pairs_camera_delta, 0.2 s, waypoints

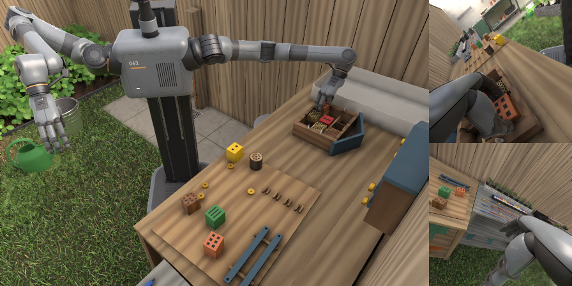R -484 -25 974, 6 73 68, 37 62 -69, 96, tips 17 -13 122, 29 106 123, 6 107 125, -18 107 121. L 499 -178 1405, 6 72 69, 69 -53 49, 48, tips 17 -13 124, 26 -79 125, 6 -78 125, -14 -43 56. Base. Camera 946, -5 -73 -68

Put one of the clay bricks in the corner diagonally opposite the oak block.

R: position x=+0 y=+0 z=+0 thumb thumb_x=+0 thumb_y=+0 thumb_z=+0 | L: position x=+0 y=-1 z=+0 grip=+1 thumb thumb_x=+0 thumb_y=+1 thumb_z=+0 index index_x=+0 index_y=-1 index_z=+0 middle middle_x=+0 middle_y=-1 middle_z=+0 ring ring_x=+0 ring_y=+0 ring_z=+0 | base forward=+0 left=+0 turn_left=+0.0
